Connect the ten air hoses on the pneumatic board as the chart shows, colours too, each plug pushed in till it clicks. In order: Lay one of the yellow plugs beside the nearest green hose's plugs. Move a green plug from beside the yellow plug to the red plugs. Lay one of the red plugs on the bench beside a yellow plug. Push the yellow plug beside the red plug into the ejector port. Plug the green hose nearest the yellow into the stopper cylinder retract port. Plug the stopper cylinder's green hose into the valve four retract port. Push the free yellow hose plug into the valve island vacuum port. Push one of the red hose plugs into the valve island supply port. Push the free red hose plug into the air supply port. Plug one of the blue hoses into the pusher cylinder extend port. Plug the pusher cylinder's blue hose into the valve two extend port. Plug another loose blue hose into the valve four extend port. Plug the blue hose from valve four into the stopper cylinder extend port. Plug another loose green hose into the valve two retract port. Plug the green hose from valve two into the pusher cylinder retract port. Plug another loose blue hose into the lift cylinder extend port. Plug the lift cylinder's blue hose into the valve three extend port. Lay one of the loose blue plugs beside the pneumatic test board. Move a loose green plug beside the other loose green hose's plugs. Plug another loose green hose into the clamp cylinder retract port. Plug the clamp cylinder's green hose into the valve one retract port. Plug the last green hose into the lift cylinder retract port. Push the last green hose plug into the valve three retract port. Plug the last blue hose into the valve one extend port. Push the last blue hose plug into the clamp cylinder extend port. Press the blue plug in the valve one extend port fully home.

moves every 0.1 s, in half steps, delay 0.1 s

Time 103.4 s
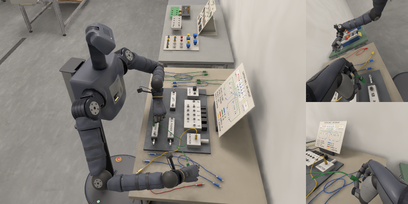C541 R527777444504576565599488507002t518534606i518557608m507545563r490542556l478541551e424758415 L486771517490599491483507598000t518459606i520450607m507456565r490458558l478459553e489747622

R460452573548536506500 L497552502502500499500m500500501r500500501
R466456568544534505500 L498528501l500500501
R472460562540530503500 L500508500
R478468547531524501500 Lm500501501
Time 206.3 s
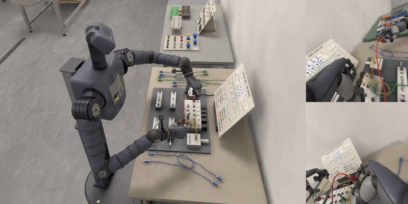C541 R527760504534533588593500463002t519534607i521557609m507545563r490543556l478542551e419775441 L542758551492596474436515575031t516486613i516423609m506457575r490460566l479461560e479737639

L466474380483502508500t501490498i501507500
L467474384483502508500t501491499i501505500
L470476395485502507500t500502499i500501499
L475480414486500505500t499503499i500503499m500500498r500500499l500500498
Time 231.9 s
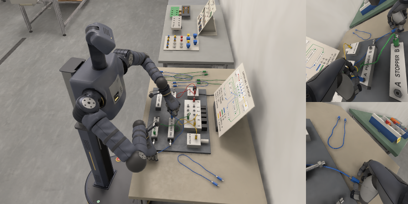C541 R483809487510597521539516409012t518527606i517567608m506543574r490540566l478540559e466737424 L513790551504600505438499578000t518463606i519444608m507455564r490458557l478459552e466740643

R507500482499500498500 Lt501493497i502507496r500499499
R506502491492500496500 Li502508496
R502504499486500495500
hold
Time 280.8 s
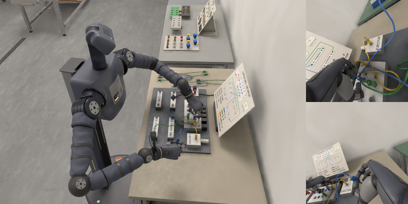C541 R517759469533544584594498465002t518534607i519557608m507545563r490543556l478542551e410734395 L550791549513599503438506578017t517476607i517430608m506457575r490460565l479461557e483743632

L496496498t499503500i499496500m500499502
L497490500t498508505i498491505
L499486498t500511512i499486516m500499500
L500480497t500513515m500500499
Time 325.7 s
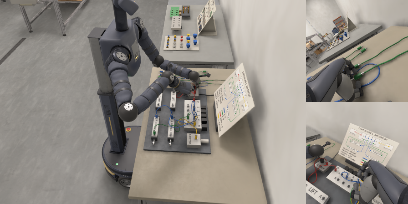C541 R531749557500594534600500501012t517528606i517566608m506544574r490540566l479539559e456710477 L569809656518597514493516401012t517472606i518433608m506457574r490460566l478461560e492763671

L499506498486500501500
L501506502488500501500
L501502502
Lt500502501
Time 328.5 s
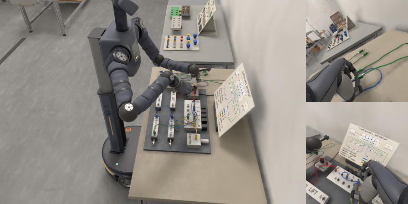C541 R531749558500594534600500501012t517528606i517566608m506544574r490540566l479539559e456711477 L568799656518598508493510401002t518466606i518443608m506455564r490458557l478459551e493763673

R523500573502490493500 L464482515532514496500e466514508
R530500595504488492500 L452474516538522491500e442526509
R535498609506486491500 L450468513538530487500e425528520
R536498616506484491500 L450466510534540482500e410524533
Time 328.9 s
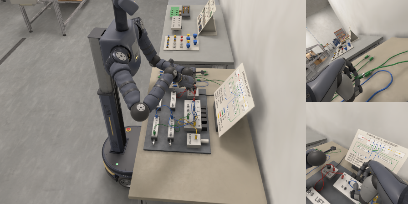C541 R537749575501593537599495509012t517528606i517566608m506544574r490540566l479539559e469717483 L560794659526592528481533408002t518466606i518443608m506455564r490458557l478459551e486766675

R538498619506484491500 L459464506520548480500e398516545
R538498619506484491500 L468466501508552481500e400506553
R538500619507484490500 L480466497497554482500e420492573
R538500619508484491500 L488468494489556486500e446476594
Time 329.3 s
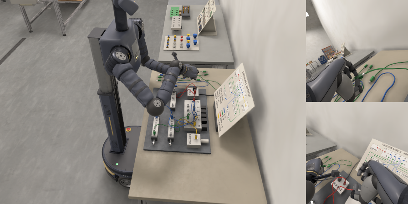C541 R545749601502591541597488521012t517528606i517566608m506544574r490540566l479539559e488725500 L553787660548584526457548424002t518466606i518443608m506455564r490458557l478459551e466769684

R540500618508484491500 L494470492482554489500e466460604
R538500617508486491500 L500470493476552491500e477448608
R536500606508486491500 L502470493471550492500e485438609
R530500593507488492500 L502470493470550493500e494426608
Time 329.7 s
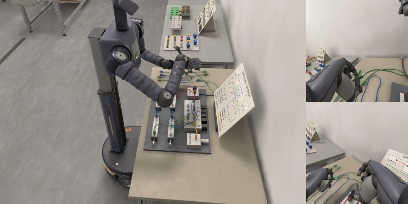C541 R552749624502589546594482530012t517528606i517566608m506544574r490540566l479539559e501729520 L553781657558581496435544437002t518466606i518443608m506455564r490458557l478459551e457762705

R524498567505490494500 L505470494466550495500
R517498545505494496500 L505470494464548499500
R509500521503498498500 L508470494463546501500
L511470492462546503500
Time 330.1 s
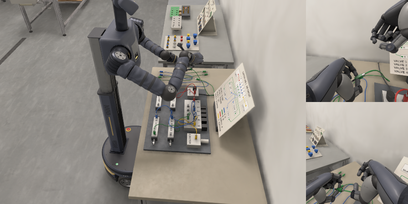C541 R558748641502587550590477537012t517528606i517566608m506544574r490540566l479539559e506729533 L553773654550572452415531458002t518466606i518444608m506455564r490458557l478459551e457745727

L514470492462544506500
L515470493460544507500
L517472492460542510500
L517472492461540515500
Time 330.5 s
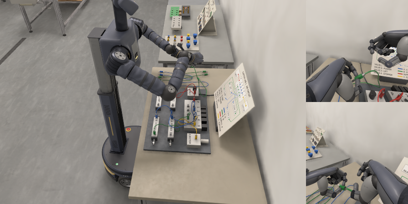C541 R558748641503587550590476537012t517528606i517566608m506544574r490540566l479539559e506729534 L555766650525556421403518482002t518466606i518444608m506455564r490458557l478459551e462729738

L517472492467536515500
L516476495471530515500
L513482498477522513500
L509486498483516511500e524498495
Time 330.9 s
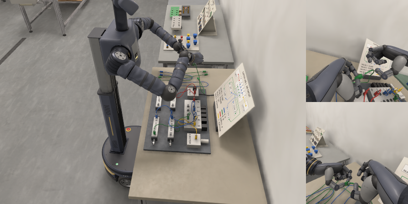C541 R558748641503587550590476536012t517528606i517566608m506544574r490540566l479539559e506729534 L557760648498536407400506504002t518466606i518444608m506455564r490458557l478459551e475719740

L503492498492508506500e512502496
hold
L500500500500500500500
hold
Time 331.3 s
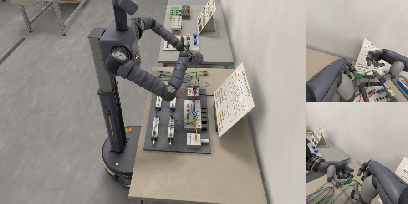C541 R558748641503587550590476537012t517528606i517566608m506544574r490540566l479539559e506729534 L557759647492530405400502509002t518466606i518443608m506455564r490458557l478459551e478718740

L500500500
hold
R500500500
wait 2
R498504507496500498500
R497510515493502498500
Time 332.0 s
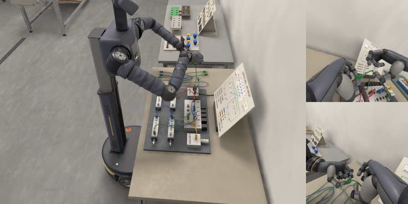C541 R558748641503587550590476537012t517528606i517566608m506544574r490540566l479539559e506729534 L557759647492530405400502509002t518466606i518443608m506455564r490458557l478459551e478718740

R495518524490502497500
R497524525490502497500t500504500i500496500
R499522518t500502499i500497499m500500499
R499518508t500503500i500497500m499500500
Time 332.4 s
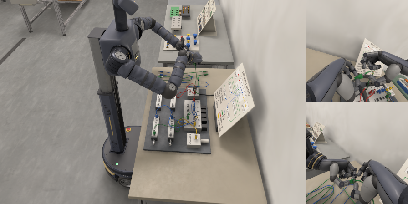C541 R557753646505590544590477537009t517530606i518564608m506544574r490540566l479539559e507730539 L557759647492530405400502509002t518466606i518443608m506455564r490458557l478459551e478718740

Rt500501499i500498499
R500502500t501503499i501496498m500500498r500500498l500500498
R500500500499500498500t500499500i500499500m500500501r500499500l500500501
Rt500501500i500497500m501500500r500500499l500500499
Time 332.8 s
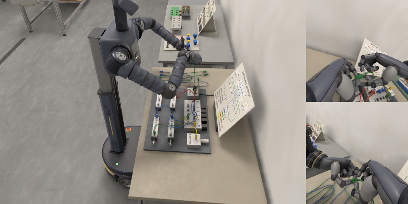C541 R557755646505590544590477537006t517532606i518562607m506544573r490540566l479539559e507731540 L557759647492530405400503509002t518466606i518443608m506455564r490458557l478459551e478718740

Rt500501501i500498501m500500502r500500501l500500501
Rt500501500i500499500m500500501
Rt501504499i501496499m500500499r500500499l500500499
Rt500501500i500499500m500500501r500501500l500500501
Rt500503499i500497499m500500499r500500499l500500499
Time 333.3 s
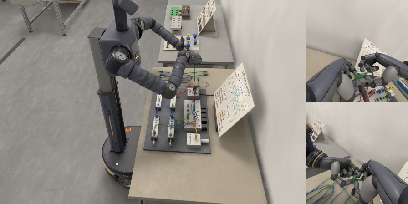C541 R557755646506590543590477537003t518534606i518559607m506543574r490540566l479539559e507731540 L557759647492530405400503509002t518466606i518443608m506455564r490458557l478459551e478718740

R501502502t500499500i500499500m500500501r500500501l500500501
R500504503t500500501i500501501
R500506503t500498501i501496501
hold
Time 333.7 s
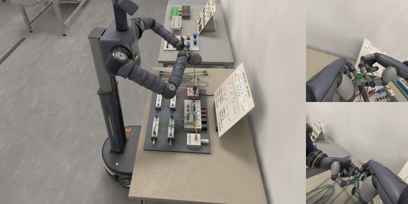C541 R557755647506590543590477537001t518534606i519557607m506543574r490540566l478539559e507731541 L557759647492530405400502509002t518466606i518443608m506455564r490458557l478459551e478718740

Rt499500500i500499499
Rt500504499i500498498m500500499r500500499l501500499
Rt500507498i500495497m500500497r500500497l501500497
Rt501508497i501493496
